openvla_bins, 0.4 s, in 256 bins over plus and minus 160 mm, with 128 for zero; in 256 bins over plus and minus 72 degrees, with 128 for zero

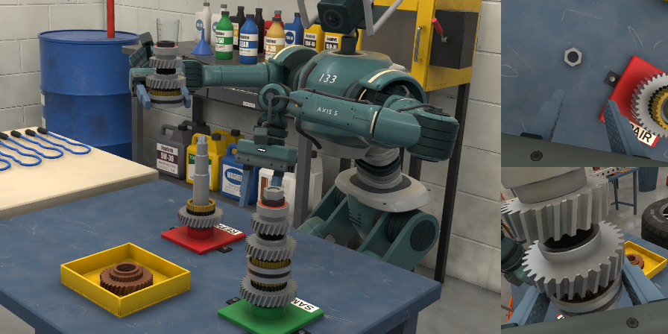R -169 -131 1424, 32 52 -79, -94 7 -33, 72. L 13 73 1372, -18 98 4, -89 -18 43, 48. Base. Camera 1362, 4 -96 -29

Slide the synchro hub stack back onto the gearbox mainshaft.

170 150 91 128 127 128 143 126 163 95 150 124 117 111 128 128 128
